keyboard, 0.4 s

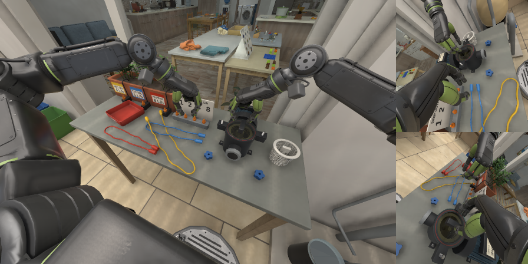R 158 306 361, 0 100 0, -92 0 40, 31, tips 15 24 124, 23 70 126, 6 70 125, -10 40 66, -21 39 60. L -37 293 382, 0 100 0, -100 0 -10, 24, tips 15 -27 125, 24 -66 125, 6 -66 126, -10 -40 66, -22 -39 59. Base. Head 24 46. Camera 482, 0 72 69, 100 0 0

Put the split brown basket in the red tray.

R> d6 f26 w3 e1
